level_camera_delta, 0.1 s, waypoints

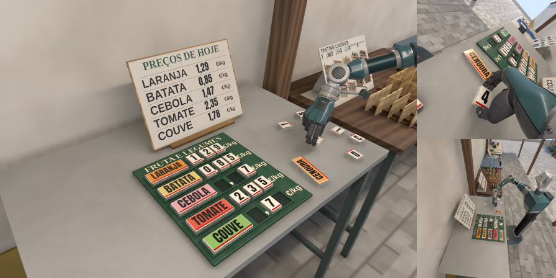R 389 597 867, 0 100 1, -64 1 -77, 41, tips 15 19 124, 24 75 125, 7 75 125, -10 41 58, -21 40 52. Base. Camera 1536, 2 58 82, 100 -3 0

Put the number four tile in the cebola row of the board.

R451501472500535501486t501513498i499492499m500493498r500501498l500500500 B500500500
